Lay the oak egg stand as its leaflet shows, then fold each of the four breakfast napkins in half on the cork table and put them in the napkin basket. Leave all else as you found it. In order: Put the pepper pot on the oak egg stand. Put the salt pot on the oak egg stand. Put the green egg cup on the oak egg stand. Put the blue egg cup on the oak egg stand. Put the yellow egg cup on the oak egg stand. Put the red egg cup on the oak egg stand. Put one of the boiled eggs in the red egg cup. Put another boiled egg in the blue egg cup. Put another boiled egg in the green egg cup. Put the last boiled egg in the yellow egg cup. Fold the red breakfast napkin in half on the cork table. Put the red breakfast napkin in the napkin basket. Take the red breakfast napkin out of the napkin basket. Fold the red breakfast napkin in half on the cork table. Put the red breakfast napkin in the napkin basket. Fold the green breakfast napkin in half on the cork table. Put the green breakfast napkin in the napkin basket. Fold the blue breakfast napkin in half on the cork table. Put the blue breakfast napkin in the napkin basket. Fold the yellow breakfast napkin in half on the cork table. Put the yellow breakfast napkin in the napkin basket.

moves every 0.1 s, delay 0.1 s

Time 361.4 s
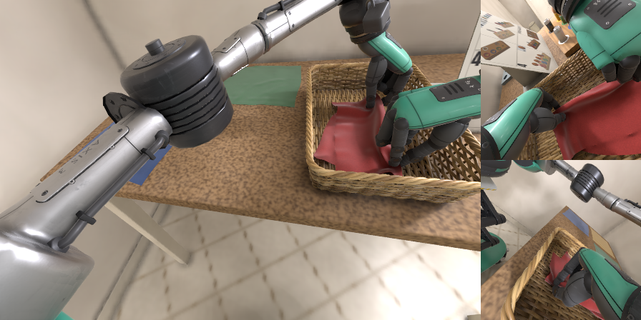C547 R550567306486599503404486523000t514528624i519540621m507545563r490543556l478542551e613533226 L559566344486599503404486523000t516447622i515431625m506454564r490457556l478458551e477526302 E522528

R491487501500500498500 L491487502500500498500
R487482502499500498500 L487482502499500497500
R484478503499500497500 L484477503499500497500
R482475504499500496500e492484516 L482475504499500497500
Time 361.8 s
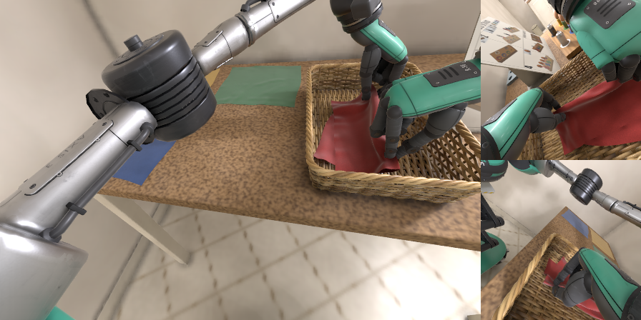C547 R546561306489599502403489523000t514528624i519540621m507545563r490543556l478542551e611531229 L555560345489599503403489523000t516447622i515431625m506454564r490457556l478458551e472525305 E522528

R481473504499500496500e491481516 L481473503499500496500
R481472504500500497500 L481472503499500496500
R481471504500500497500 L481471503499500497500
R482471503 L482471502499500498500
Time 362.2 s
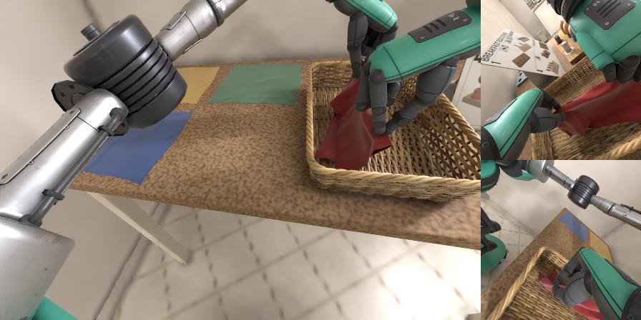C547 R538548308494600501403494523000t514528624i519540621m507545563r490543556l478542551e608523235 L547548346495600502403494523000t516447622i515431625m506454564r490457556l478458551e462521308 E522528

R482471502499500498500 L483471502499500498500e489486500
R483471502 L483471502
R482471502500500498500 L483471502499500499500
R482472502500500498500 L482472502499500498500
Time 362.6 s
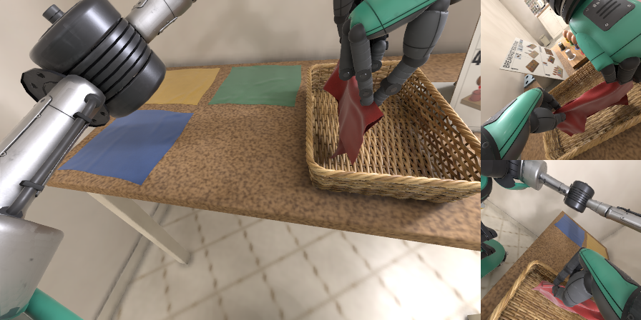C547 R532538309497600500403497523000t514528624i519540621m507545563r490543556l478542551e602517242 L541537348497600501403497523000t516447622i515431625m506454564r490457556l478458551e457517308 E522528

R479474502500500498500e484481511 L479474503
R475478502 L475478502500500499500
R472484503500500499500 L471484502500500499500
R469490503 L469490503
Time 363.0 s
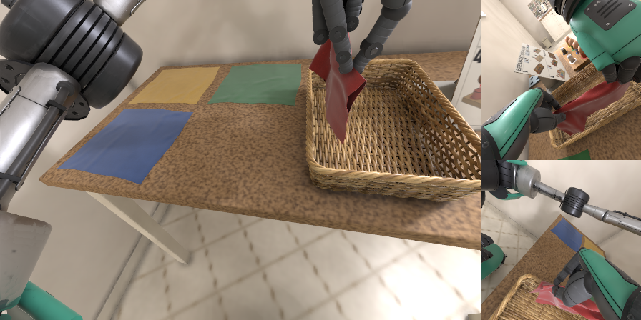C547 R521525310499600500403499523000t514528624i519540621m507545563r490543556l478542551e595509247 L530525349500600500403499523000t516447622i515431625m506454564r490457556l478458551e452513308 E522528

R467496503 L467496503e472501501
R467499503 L467499503
R467500502e481493512 L467499502
R467501502e480492510 L467501502
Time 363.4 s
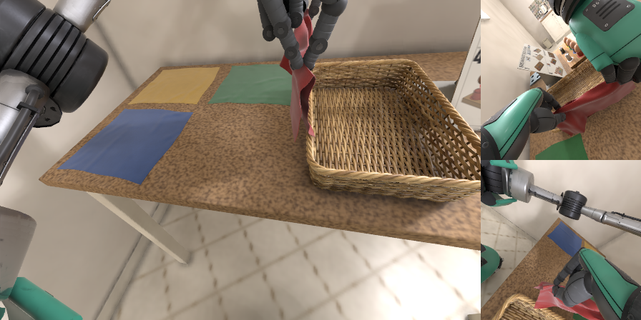C547 R507524312500600500403500522000t514528624i519540621m507545563r490543556l478542551e586506253 L516524351500600501403500523000t516447622i515431625m506454564r490457556l478458551e440513309 E522528

R467501503 L467501503
R467504503 L467504503
R467504504 L467504503
R467505503 L467505503
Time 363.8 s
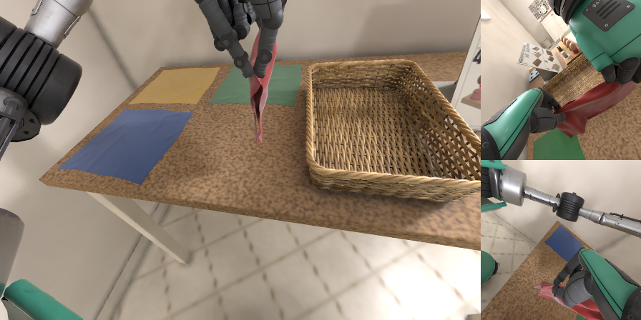C547 R494525313500600500403500523000t514528624i519540621m507545563r490543556l478542551e577504258 L503525352500600501403500523000t516447622i515431625m506454564r490457556l478458551e429516309 E522528

R468506503e476496509 L468506504
R468508503e478496508 L468507504e479505495
R468508504 L468508504e478503493
R468507503 L468507503
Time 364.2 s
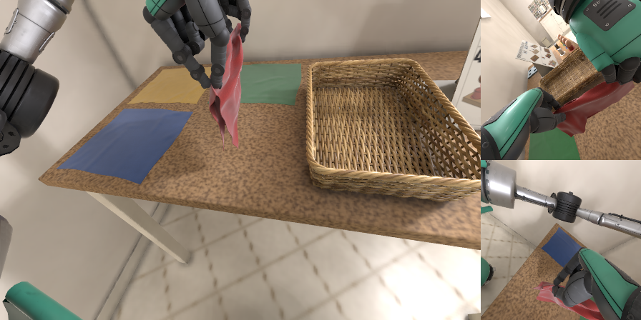C547 R478528315500600500403500522000t514528624i519540621m507545563r490543556l478542551e567503262 L487528354500600500403500523000t516447622i515431625m506454564r490457556l478458551e419519307 E522528

R468508503e474493503 L468508503
R468508504e472492502 L468507504
R470509503e475499503 L469510503
R473515502e478505505 L472515502
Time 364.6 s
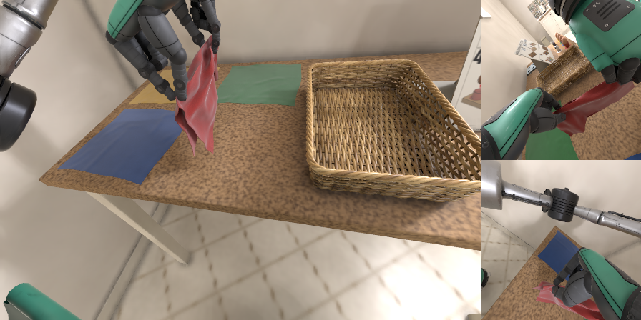C547 R465532317500600500403500522000t514528624i519540621m507545563r490543556l478542551e555501264 L474531356500600500403500523000t516447622i515431625m506454564r490457556l478458551e411521304 E522528

R483520501 L483520500
R498525498 L499525498
R513528495501500501500 L512528496500500502500
R521526494501500503500 L520526495500500504500
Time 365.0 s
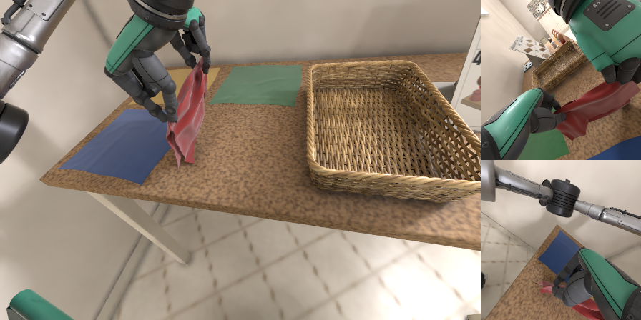C547 R460542317500600500403500523000t514528624i519540621m507545563r490543556l478542551e551505266 L469542356500600500403500523000t516447622i515431625m506454564r490457556l478458551e405526302 E522528

R523523494501500505500 L523524494501500504500
R524523494501500505500 L524523493501500505500
R524523493501500505500 L524522493501500505500
R524523493501500505500 L525522494501500504500
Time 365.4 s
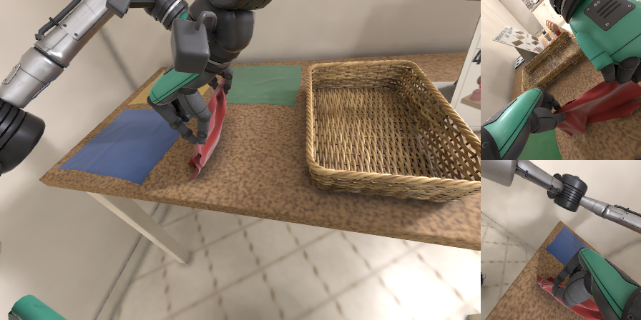C547 R470553314493600502403493522000t514528624i519540621m507545563r490543556l478542551e565511266 L478552353492600501403492523000t516447622i515431625m506454564r490457556l478458551e406529303 E522528

R525522494500500504500 L525522494501500504500
R525521494500500504500 L525521494501500504500
R524520495501500504500 L524519494501500503500
R521517495500500503500e522512490 L521517495501500503500e510501504
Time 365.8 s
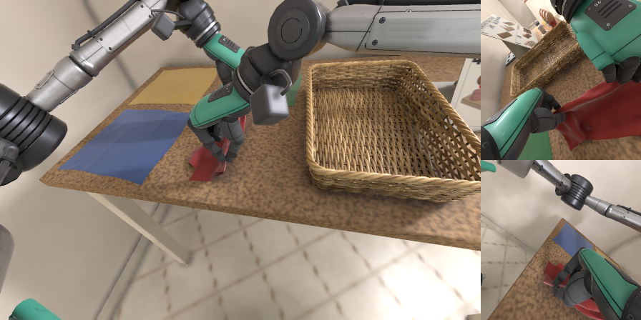C547 R480562312487599503404486523000t514528624i519540621m507545563r490543556l478542551e579518262 L489562351486599502404486523000t516447622i515431625m506454564r490457556l478458551e411532305 E522528

R517513496500500502500e517509491 L517513496501500502500
R512509497e512507493 L512508497501500502500
R507506497500500501500e507504496 L507505498
R503502499 L503502499
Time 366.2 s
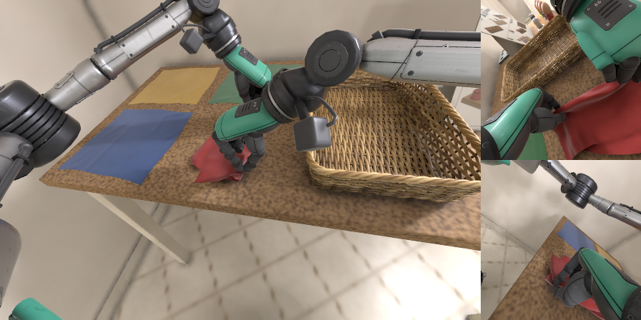C547 R486567310484599504404483523000t514528624i519540621m507545563r490543556l478542551e586523258 L495567349483598504404482523000t516447622i515431625m506454564r490457556l478458551e416532307 E522528

hold
hold
hold
hold
hold
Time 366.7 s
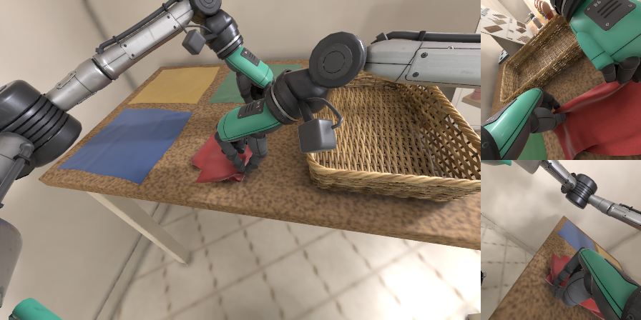C547 R487567310483598504404483523000t514528624i519540621m507545563r490543556l478542551e587523257 L496567349483598504404482523000t516447622i515431625m506454564r490457556l478458551e416532307 E522528

hold
L501500499
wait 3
Rt502508498i500498499r499500500
Rt502506499i499508502m500499505r500499502l501498503
Rt501504500i497520504m500500506r500498507l501498506
